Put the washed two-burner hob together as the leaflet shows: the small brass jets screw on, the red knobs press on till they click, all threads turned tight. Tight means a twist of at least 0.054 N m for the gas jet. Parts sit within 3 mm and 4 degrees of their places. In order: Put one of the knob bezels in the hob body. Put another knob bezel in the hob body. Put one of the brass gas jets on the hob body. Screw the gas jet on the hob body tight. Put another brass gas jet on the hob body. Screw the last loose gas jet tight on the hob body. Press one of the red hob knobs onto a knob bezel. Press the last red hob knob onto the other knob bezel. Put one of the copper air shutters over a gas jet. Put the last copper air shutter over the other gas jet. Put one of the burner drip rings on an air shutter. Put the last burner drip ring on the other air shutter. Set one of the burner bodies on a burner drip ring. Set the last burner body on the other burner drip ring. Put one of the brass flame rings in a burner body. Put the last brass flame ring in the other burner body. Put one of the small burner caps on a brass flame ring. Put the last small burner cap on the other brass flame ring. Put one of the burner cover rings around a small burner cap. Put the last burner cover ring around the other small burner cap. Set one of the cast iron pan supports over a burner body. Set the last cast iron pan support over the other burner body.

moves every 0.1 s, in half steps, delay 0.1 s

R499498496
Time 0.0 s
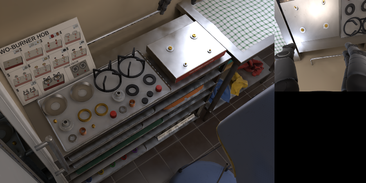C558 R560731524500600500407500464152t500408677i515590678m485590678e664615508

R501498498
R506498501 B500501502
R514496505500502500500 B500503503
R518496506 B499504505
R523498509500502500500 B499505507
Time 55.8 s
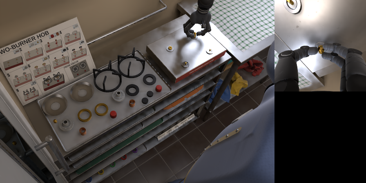C558 R595787529499600500401499489011t500482658i515517660m485515659e690665491

R500498498500402498500e491494504
R500496498500402498500m500501501
R498494499500402500500t500499500
R497496497500400500500
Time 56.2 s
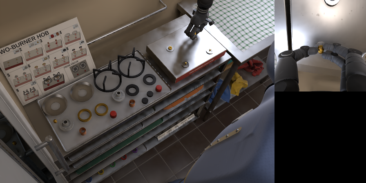C558 R595787529500600500432500426011t500482658i515517660m485516659e689663492

R498496499500402500500e495494503
R498496499500402500500
R497494497502402500500
R497496495502402500500m500501500e497492503
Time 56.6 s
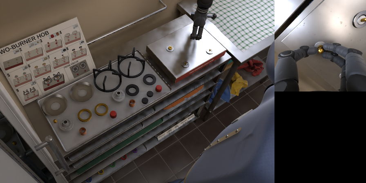C558 R594787529500600499498499400013t500481658i515517660m485516660e688662492

R499496494500400500500
R499496496500400500500
R499498496500402500500e494496501
R499496496500402500500
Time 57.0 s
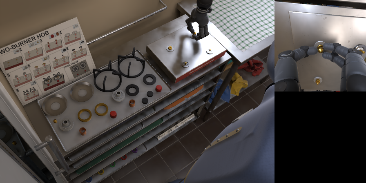C558 R594787529500600500564500423013t500481658i515517660m485517660e688661492

R499494496500402500500
R501494496500402500500e494494501
R501496494500400500500
R499496494502402500500
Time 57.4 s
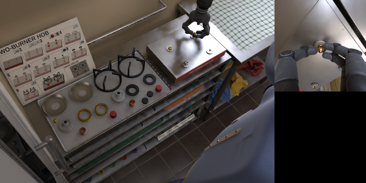C558 R594786529500600499599500485013t500481658i515517660m485517660e687659492

R501496496502412500500e496492501
R501498496500430500500i500499500
R501496496500454500500t500505500i500495500m500496500
R499496496500476500500
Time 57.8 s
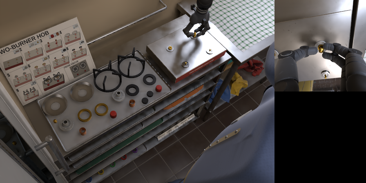C558 R594786528500600500591500542013t500481658i515517660m485517660e687658492

R499496496500488500500i500495500m500496500
Rt500499500i500495500m500495500
R501498498500498500500i500499500
Rt500498500m500495500
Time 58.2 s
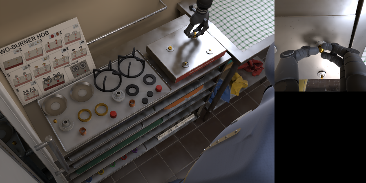C558 R594786528500600500587500549005t500484658i515512661m485512660e687657492

R501498496500512500500t500500501i500499499m500501500
R499496496500536500500t500502499i500498499m500500499
R500496498500562500500
R500496498500584500500t500503498i500497499m500499499e499506502
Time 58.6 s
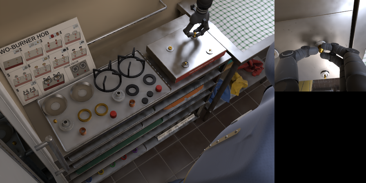C558 R594786528500600500594500534004t500484658i515511660m485510659e687658492

R500496498500598500500t500503499i500497499m500498500
R500496498500602500500t500504499i500497499
R501498498502602500500t500504498i500496498m500497499e504508499
R501498498502602500500
